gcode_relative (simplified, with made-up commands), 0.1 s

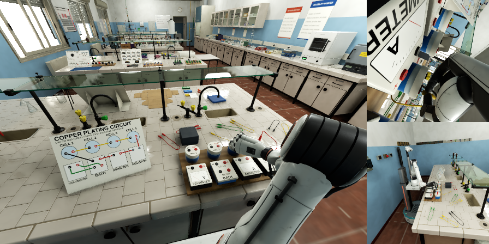R 571 -316 1019, 90 -32 -30, 33 94 -2, 0, tips 23 52 154, 27 77 157, 10 64 89, -14 61 79, -31 59 72. Base. Camera 26 139 1599, 80 -15 -58, -18 -98 0

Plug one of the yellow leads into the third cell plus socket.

G91 G1 X0.2 Y0.0 Z-0.8
